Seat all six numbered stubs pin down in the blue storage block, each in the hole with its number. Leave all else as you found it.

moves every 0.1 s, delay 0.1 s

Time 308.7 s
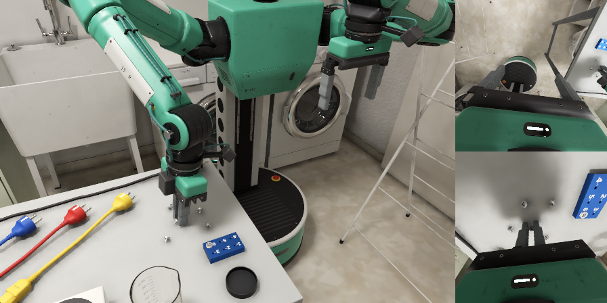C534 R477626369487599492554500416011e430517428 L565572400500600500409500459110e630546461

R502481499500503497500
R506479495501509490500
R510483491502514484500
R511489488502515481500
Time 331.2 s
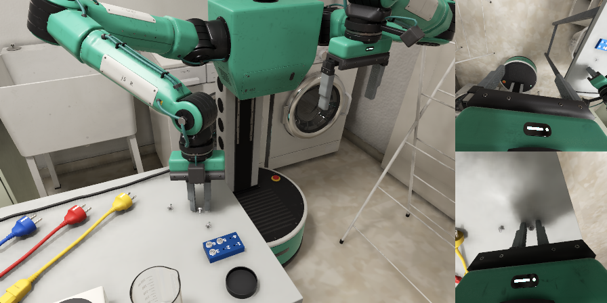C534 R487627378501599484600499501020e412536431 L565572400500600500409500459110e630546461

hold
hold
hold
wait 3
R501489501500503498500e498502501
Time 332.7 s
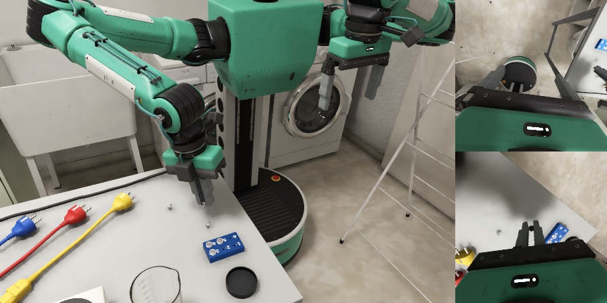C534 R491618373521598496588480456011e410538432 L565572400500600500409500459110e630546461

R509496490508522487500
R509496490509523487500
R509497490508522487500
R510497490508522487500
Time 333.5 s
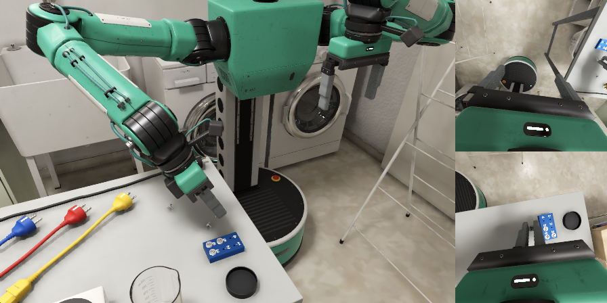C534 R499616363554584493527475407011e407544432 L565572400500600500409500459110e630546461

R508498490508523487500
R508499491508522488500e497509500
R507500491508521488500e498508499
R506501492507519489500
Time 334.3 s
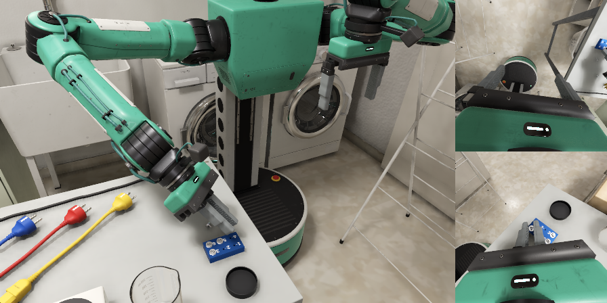C534 R504617355569566472465497406011e405548433 L565572400500600500409500459110e630546461

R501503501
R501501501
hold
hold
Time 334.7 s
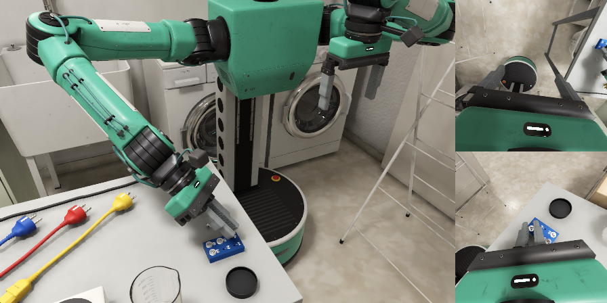C534 R505620354569566471463498407011e406549432 L565572400500600500409500459110e630546461

R500498502
hold
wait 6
R501497501501500503500
R501496501502500507500
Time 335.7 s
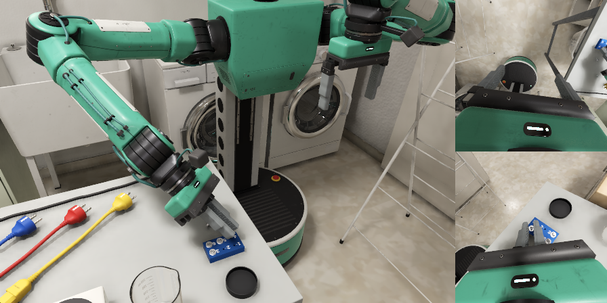C534 R505619354569566471464498407011e406549432 L565572400500600500409500459110e630545461

R501497501503500510500
R501499501503500509500
R501501501502500506500
R500501501501500504500
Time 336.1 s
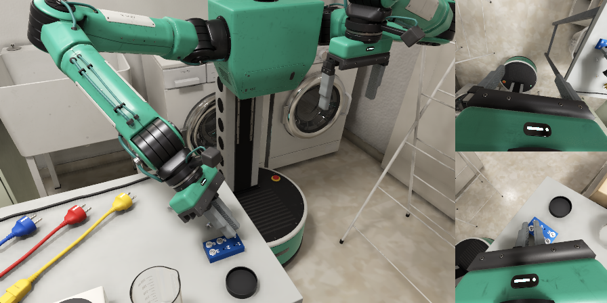C534 R505619354560576475464498407011e411541430 L565572400500600500409500459110e630545461

R500501502
hold
hold
hold
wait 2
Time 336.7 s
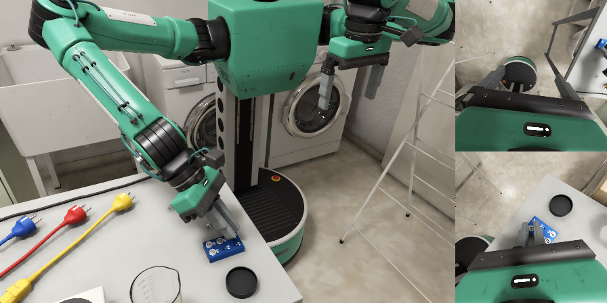C534 R505620354559577475464497407011e413539429 L565572400500600500409500459110e630545461

R500498501
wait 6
R501501502
R501503502
hold
hold
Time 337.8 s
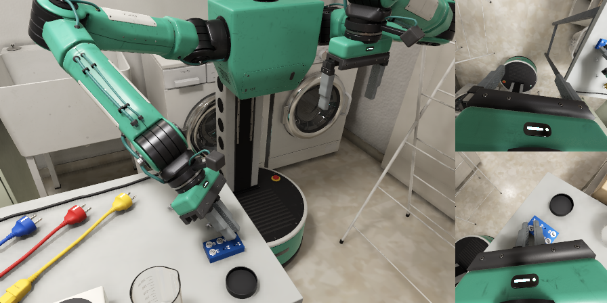C534 R505621354559577475464498407011e413539428 L565572400500600500409500459110e630545461

hold
R500499501
R500501501
hold
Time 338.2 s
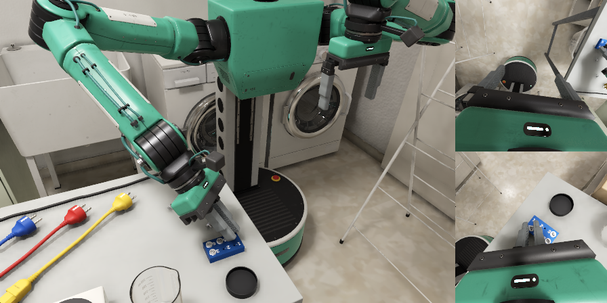C534 R505621354559577475464497407011e413539428 L565572400500600500409500459110e630545461

R501501501
hold
hold
hold
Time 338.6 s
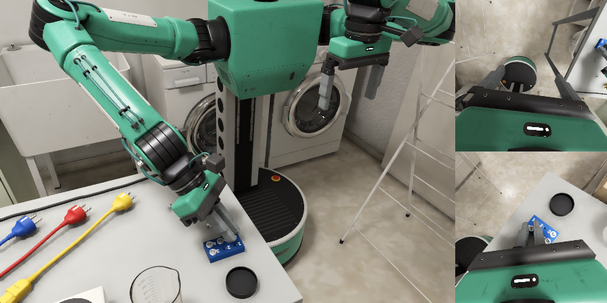C534 R505622354559577475464497407011e414539428 L565572400500600500409500459110e630545461

R500499502
hold
hold
R500499501500500500510
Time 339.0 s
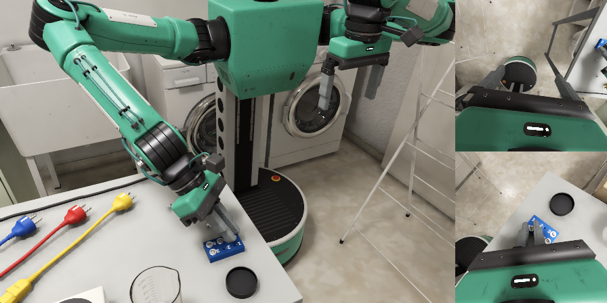C534 R505622354559577475464497407011e413539428 L565572400500600500409500459110e630545461

R500499501500500500506
hold
hold
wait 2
R500488502499497501500
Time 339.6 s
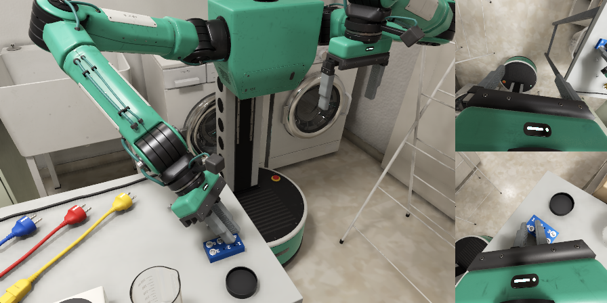C534 R505622354559577475464498407017e413540428 L565572400500600500409500459110e630545461

R500478503497493502500
R499479504494487503500
R498486505492480504500
R498491505491477505500
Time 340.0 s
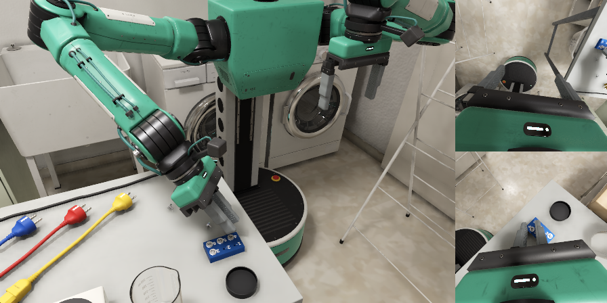C534 R504615355559578479479490403017e412540430 L565572400500600500409500459110e630545461

R498494506490476505500
R498496506490476505500
R497496506491477504500
R497497506491477505500
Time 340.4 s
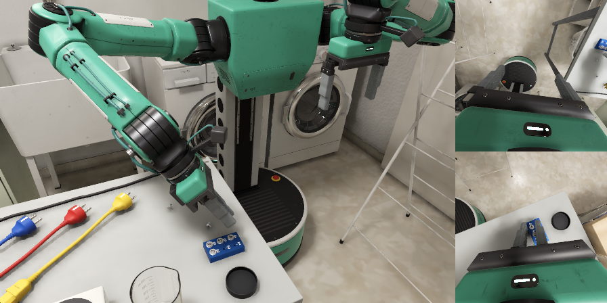C534 R503613357559580490516476404017e410543429 L565572400500600500409500459110e630545461

R497499506490477505500
R497499507490476505500
R496499506491477505500
R496499505490476505500
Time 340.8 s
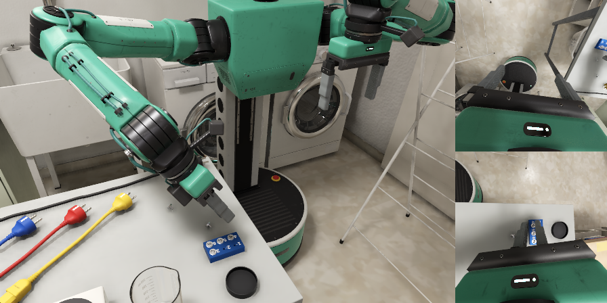C534 R501613359555583498550465420017e411545428 L565572400500600500409500459110e630545461

R496500506490476505500e508494495
R496500506491477505500e508492496
R496499506491477505500
R495500506490476505500
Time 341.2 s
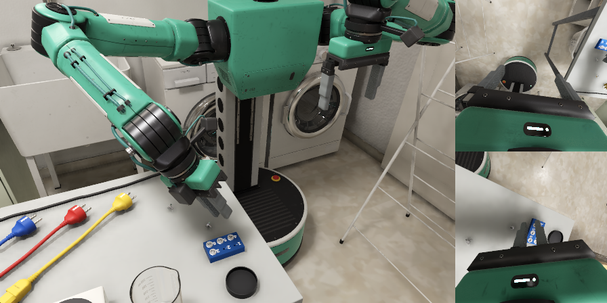C534 R500613361549587504574461445017e413543427 L565572400500600500409500459110e630546461

R495501505490476505500
R495501505490477505500
R495501505491477505500e506494497
R495501505491477505500e508490497
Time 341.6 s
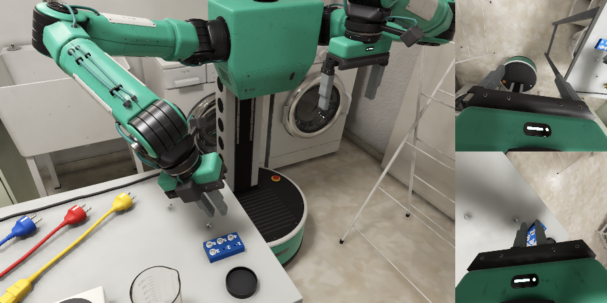C534 R497614363540591508591462486017e414542426 L565572400500600500409500459110e630546461

R495501505490477505500
R495501505490477505500
R495501505490476505503
R496502504490476506500
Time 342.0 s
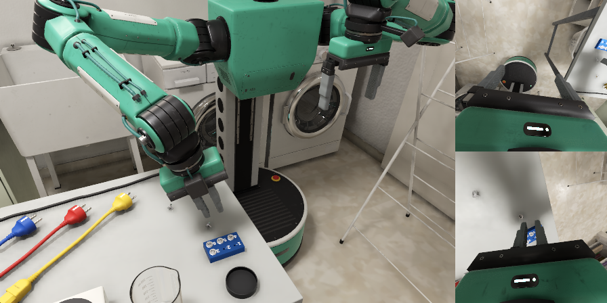C534 R495615364530595506592469525017e416540426 L565572400500600500409500459110e630546461

R496502504491477506500
R495502504491477505500
R495502504490477505500
R496503504490477505500
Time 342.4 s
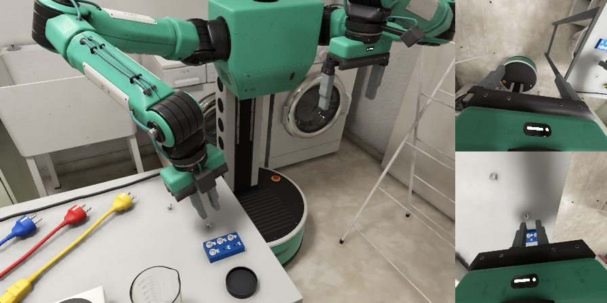C534 R492617365521598502578482560020e416539426 L565572400500600500409500459110e630546461

R496504503491478505500
R497504502493481504500
R498505502494485503500
R499507502495490502500
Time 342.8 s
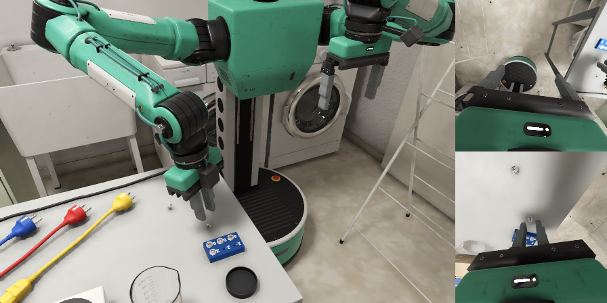C534 R491619366515599495557495582020e414539427 L565572400500600500409500459110e630546461

R499508502497494501500
R500506502
R500505502
hold
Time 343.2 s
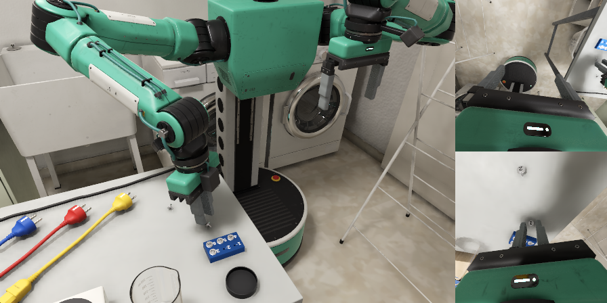C534 R490622366514599493550499587020e414541427 L565572400500600500409500459110e630546461

hold
hold
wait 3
R500502501
R500505500500500501500
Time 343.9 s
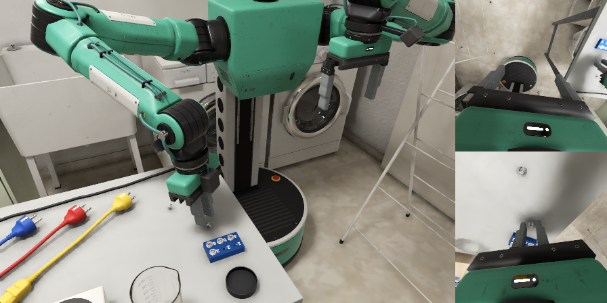C534 R490623366514599493550499587020e414541427 L565572400500600500409500459110e630546461

R500506500
R501505501
R500503502
R500501502
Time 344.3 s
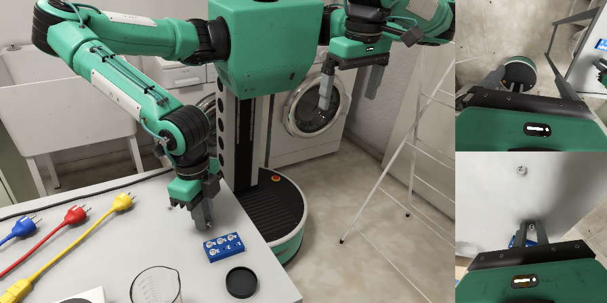C534 R490626366513599493550499587020e415541426 L565572400500600500409500459110e630546461

hold
hold
R501499501499500500480
hold
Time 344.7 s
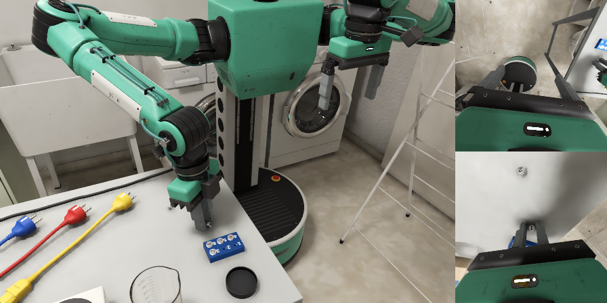C534 R490626366513599493550499587020e415541426 L565572400500600500409500459110e630546461

hold
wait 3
R501490501501502499500
R501483501503506499500
R502483501507513497500
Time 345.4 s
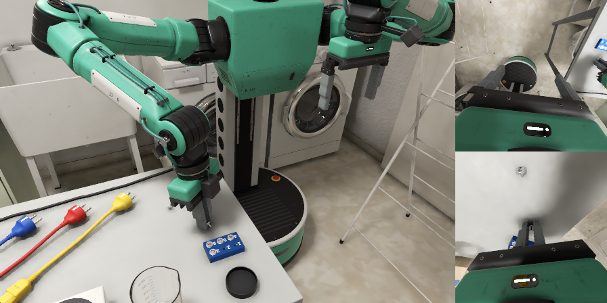C534 R490626366514599492550500587011e415541427 L565572400500600500409500459110e630546461

R504487500510519495500e504501496
R504491499511521495500e505503495
R504494498511522495500
R505494498512523494500
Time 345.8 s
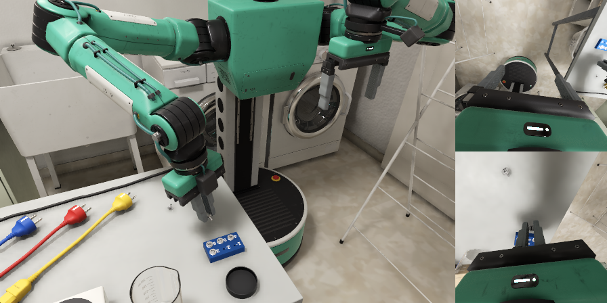C534 R491620366518598500568487573011e415540426 L565572400500600500409500459110e630546461

R506495498511523494500
R506496498511523494500
R506496497511522494500
R506496497511522494500
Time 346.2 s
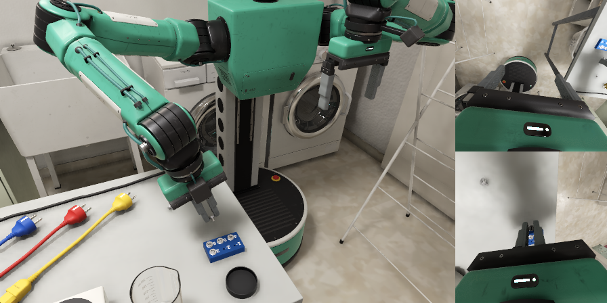C534 R494618364530595510588469537011e417541425 L565572400500600500409500459110e630546461

R506496497511523494500
R505497497512523494500
R505497497512522494500
R506497496511522495500
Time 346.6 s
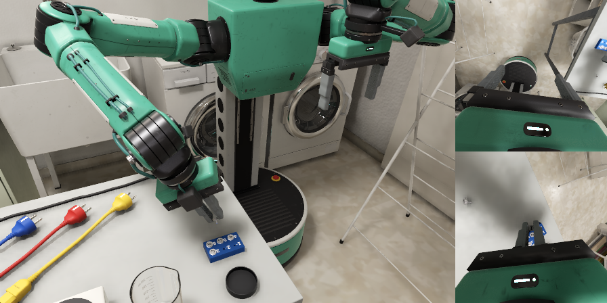C534 R496617362541590513591459503011e417542425 L565572400500600500409500459110e630546461

R506497496511523495500
R506497496511523494500
R506497496511522494500
R506497496511522494500
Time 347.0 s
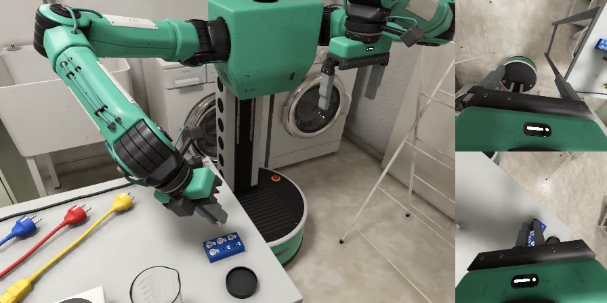C534 R498616360554583512580454460011e415544425 L565572400500600500409500459110e630546461

R506497496511523494500
R506497496511523494500
R505498496511522494500
R505498495511523495500
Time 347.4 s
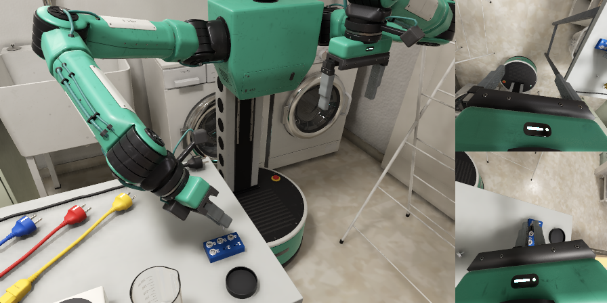C534 R501616357564576505556458429011e413545426 L565572400500600500409500459110e630546461

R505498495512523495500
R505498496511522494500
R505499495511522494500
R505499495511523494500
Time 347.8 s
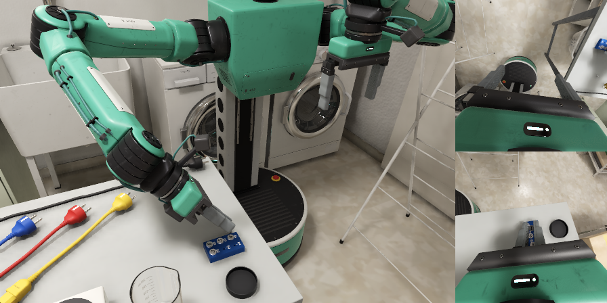C534 R503616355570571496528468410011e412545428 L565572400500600500409500459110e630546461

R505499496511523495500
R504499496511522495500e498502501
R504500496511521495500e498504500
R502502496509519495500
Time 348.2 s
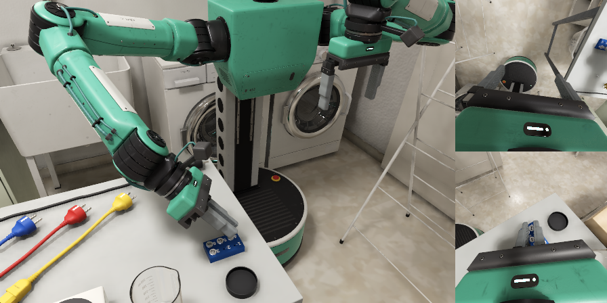C534 R505616352572567482489485402011e411544429 L565572400500600500409500459110e630546461

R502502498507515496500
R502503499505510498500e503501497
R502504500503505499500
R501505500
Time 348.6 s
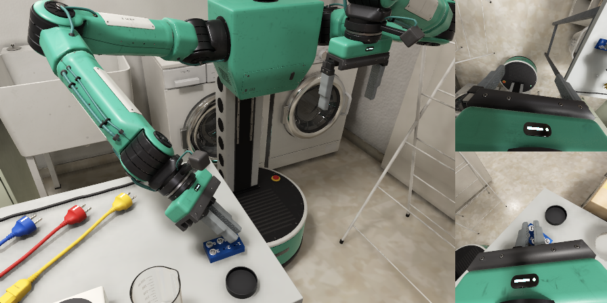C534 R506618350571565473466498406011e411543429 L565572400500600500409500459110e630546461

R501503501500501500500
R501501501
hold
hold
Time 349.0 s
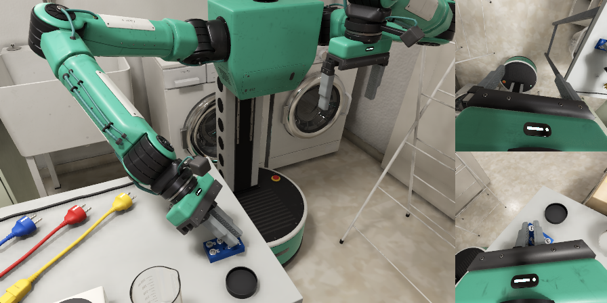C534 R506620350571565472464500407011e411544429 L565572400500600500409500459110e630546461

R500498502
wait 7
R501498501501500504500
R502497501503500507500
R502497502503500508500e516483493
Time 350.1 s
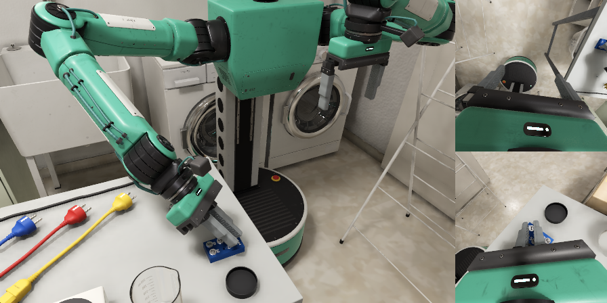C534 R506619350569567472464499407011e412542428 L565572400500600500409500459110e630546461

R501498502502500508500
R500500501502500507500e511493494
R501500501
R500501501501500502500
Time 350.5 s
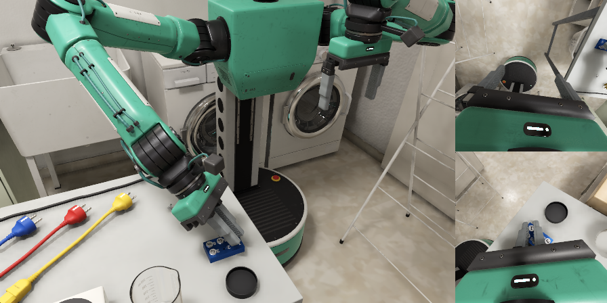C534 R507619350561575475464499407011e418535426 L565572400500600500409500459110e630546461

hold
hold
hold
hold
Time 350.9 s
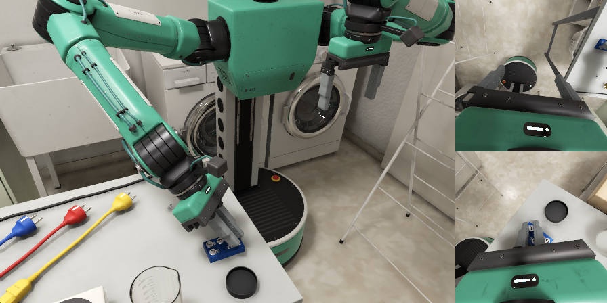C534 R506620350560577476464499407011e419535426 L565572400500600500409500459110e630546461

hold
hold
R501500502
R501502502
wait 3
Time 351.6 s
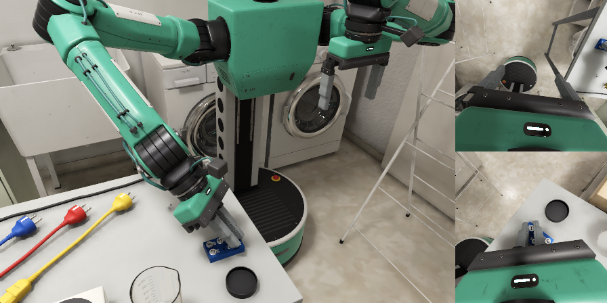C534 R507621350560577476464499407011e419535425 L565572400500600500409500459110e630546461

R500500501
R500501501
R501501502
R501500502
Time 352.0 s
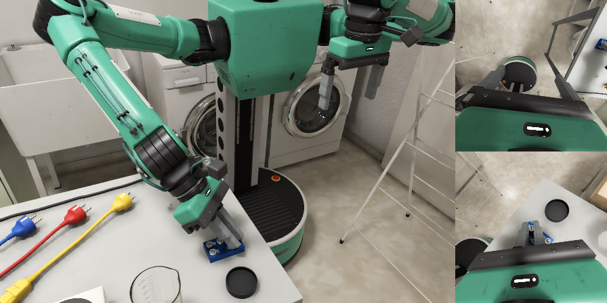C534 R507621350560577476464499407011e419536425 L565572400500600500409500459110e630546461

hold
R500499501
hold
hold
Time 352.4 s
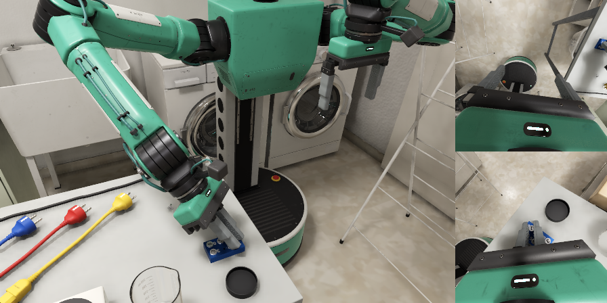C534 R507621350560577476464499407011e419536425 L565572400500600500409500459110e630546461

hold
hold
hold
R500499502
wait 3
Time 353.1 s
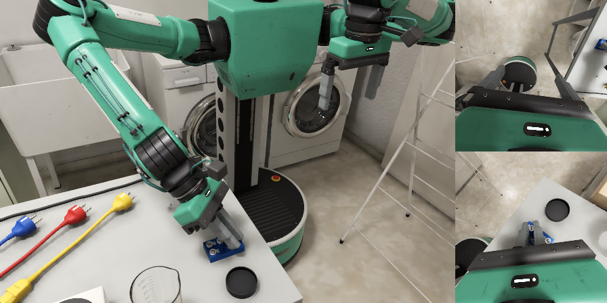C534 R506622350560577476464499407011e419536425 L565572400500600500409500459110e630546461

R500500501
R500501501
hold
R501499501499500500510
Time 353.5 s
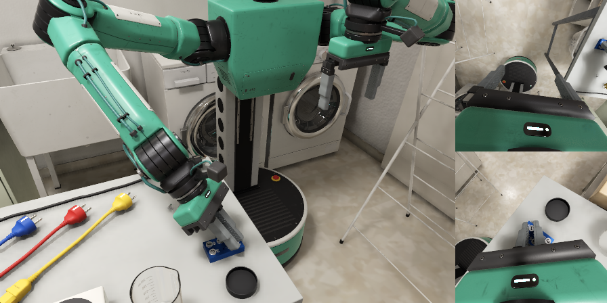C534 R506622350560577476464499407011e419536425 L565572400500600500409500459110e630546461

R501499501500500500506
R500499502500500500500
hold
hold
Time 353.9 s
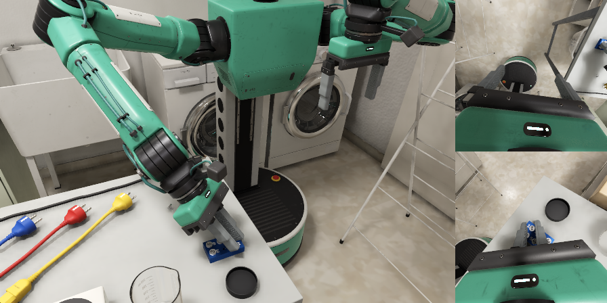C534 R506622350560576476464499407017e419536425 L565572400500600500409500459110e630546461

hold
R500487502499497501500
R498477503497494501500
R496477506494487502500
R494484509491479504500
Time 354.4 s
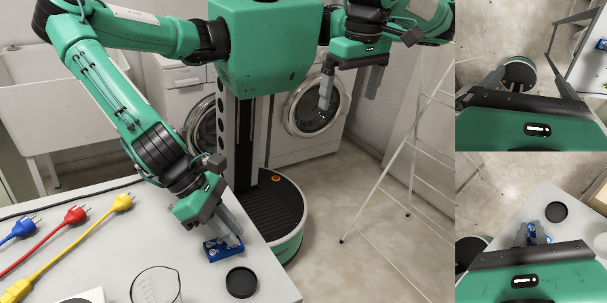C534 R506617350561576477468497405017e417536427 L565572400500600500409500459110e630546461

R492490509490476505500
R492494510490476505500
R491496511490476505500
R490496511490476505500
